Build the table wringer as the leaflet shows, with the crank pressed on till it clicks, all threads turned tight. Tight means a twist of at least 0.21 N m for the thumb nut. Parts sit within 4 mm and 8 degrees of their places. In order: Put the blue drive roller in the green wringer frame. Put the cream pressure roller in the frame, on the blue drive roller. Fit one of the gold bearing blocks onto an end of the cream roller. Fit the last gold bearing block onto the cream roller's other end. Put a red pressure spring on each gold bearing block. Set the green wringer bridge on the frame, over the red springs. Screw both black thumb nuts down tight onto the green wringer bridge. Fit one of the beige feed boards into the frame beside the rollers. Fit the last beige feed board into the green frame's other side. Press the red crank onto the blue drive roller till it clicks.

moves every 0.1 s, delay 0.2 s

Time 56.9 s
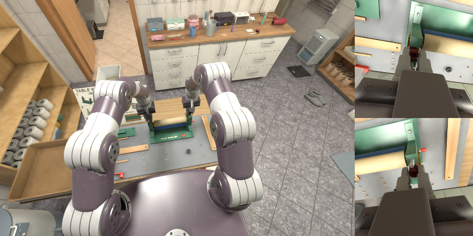C556 R521688384500600499599500516018e529579338 L459688373500600499599500517018e455582323

hold
R500499498500500500510 L499499498500500500510
hold
L500499499
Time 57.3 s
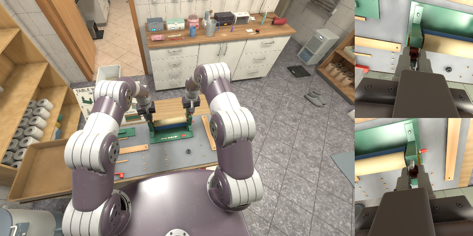C556 R521688384500600499599500516018e529579338 L459688373500600499599500517020e455582323

hold
R500494499 L500495499
R500484499 L500486499
R503478496500498500504 L495478498500497500500
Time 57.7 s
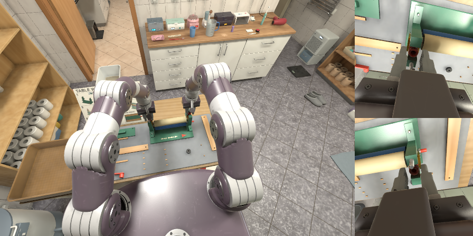C556 R521688384500600499599500516028e529579338 L459688373500600499599500517028e455582323

R510477490500494500500 L488473498500493500500
R521480481500487500509 L478477498500486500504
R532485472500480500500 L467487498500479500500
R538489468500477500507 L458501498500473500500
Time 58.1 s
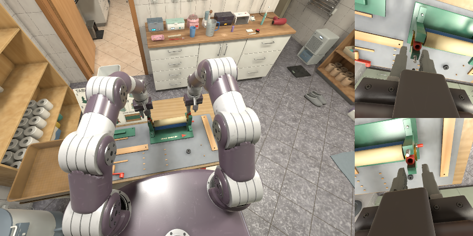C556 R524679382500600500597501523040e530573335 L455678373500600499597500524029e453577321

R539491468500476499500 L454517497500469500500
R532493473500480499503 L452528497500468500504
R522495480499486499500 L451532498500467500500
R512496488499492499500 L449533498500466501500
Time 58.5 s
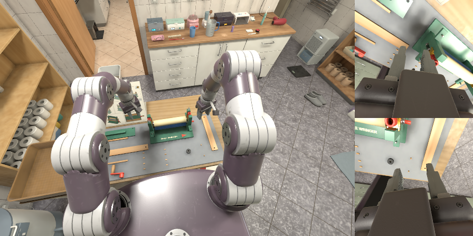C556 R540675369500600500584500554050e539562328 L437682372500600499578500562036e443577321

R505498494 L448533497500465501500
L449532496501466501504
R500500499500500500500 L451532496501466501500
Re500502501 L454530497501468501500e472534502
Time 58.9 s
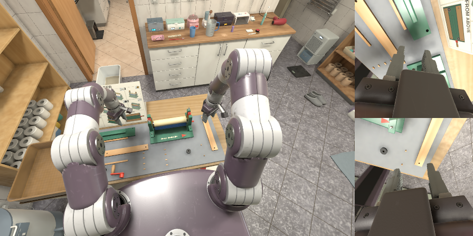C556 R545674365500600500578500562050e543559324 L415696372501600498537501593040e430590324

L461526497501473501500
L470520497500479501500
L480513498500486501500
R501499498 L489507499501492501503
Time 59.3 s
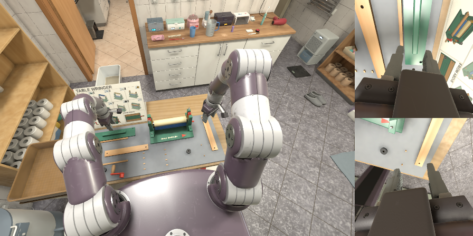C556 R545674365500600500578500562050e543559324 L397708371501600498493502600040e418604324

hold
R501499499
hold
hold
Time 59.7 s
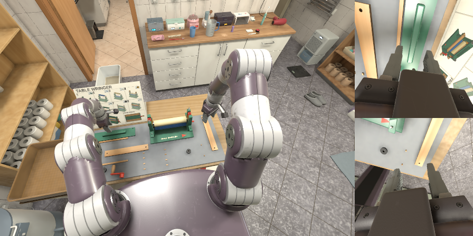C556 R545674364500600500578500562050e543559324 L392711371501600499483501598043e415610323

hold
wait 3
R501499499 L502499498
hold
L501499499
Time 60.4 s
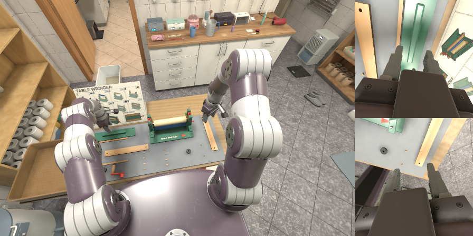C556 R545674365500600500578500562050e543559324 L392711371500600499483501599043e415609323

hold
hold
L501506499
L501514499
L501524499
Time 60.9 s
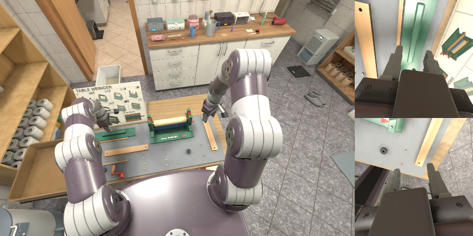C556 R545674365500600500578500562050e543559324 L392712371500600499483501599043e415609323

L500531499
L501533498
L501529499
L501520499
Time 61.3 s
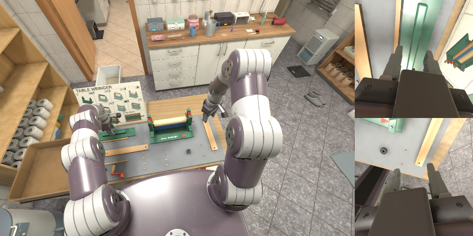C556 R545674365500600500578500562050e543559324 L393723371501600498483502599043e415620323

L501512498
L500505499
hold
hold
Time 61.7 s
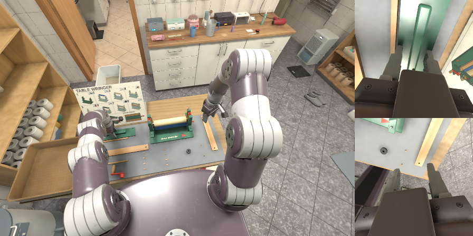C556 R545674365500600500578500562050e543559324 L393732371500600499483501599043e416632322

L501499498500500500460
L501499498500500500460
L501499498500500500460
L501499498500500500483
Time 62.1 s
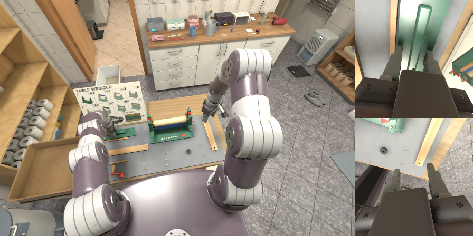C556 R545674365500600500578500562050e543559324 L393732371500600499483501599028e416633321

hold
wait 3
L501489499
L502478499
R501499498 L505461502
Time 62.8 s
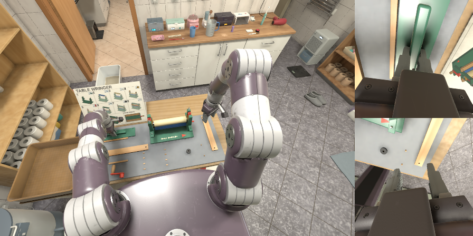C556 R545674365500600500578500562050e543559324 L393732371501600499483501599018e416633322

L510446501
L514437501
L516435501
L517435501
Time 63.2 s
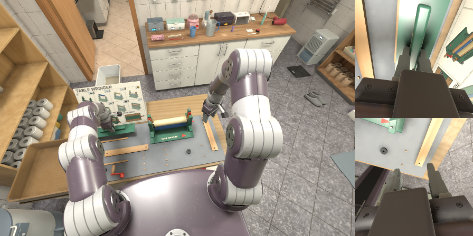C556 R545674364500600500578500562050e544559324 L396715371500600499483501599018e417614324

L519436502
L526440503
L535445504
L546456504
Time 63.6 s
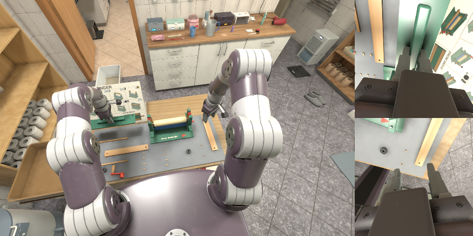C556 R545674364500600500578500562050e543559324 L404688372500600499483501599018e422590322

L554467504
L560479504
L563489505
L564497505
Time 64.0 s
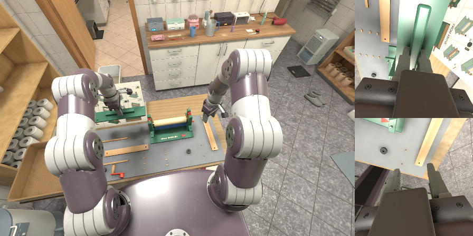C556 R545674364500600500578500562050e543559324 L424672374500600499483501599018e433574320

L564500505501500499500
L564501504
L564501504
L564500504
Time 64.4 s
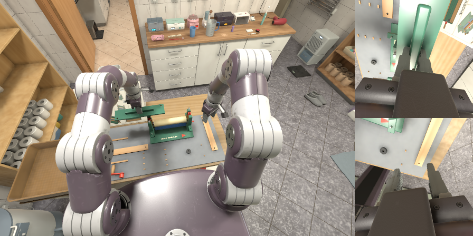C556 R545674364500600500578500562050e543559324 L452672376500600499483501598018e448573320

L562500504
L555500504
L546501503
L529504502
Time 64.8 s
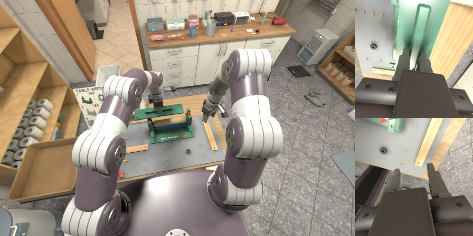C556 R545674364500600500578500562050e543559324 L478673378499600499483501598018e463577321

L514506500
L505503499
hold
hold
